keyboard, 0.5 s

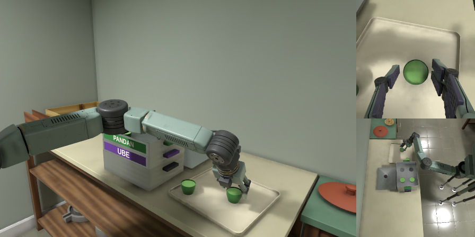R 197 427 700, 31 79 53, 86 0 -51, 64. Base. Camera 485, 1 27 96, 100 -2 0

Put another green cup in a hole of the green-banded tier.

> f8 x14
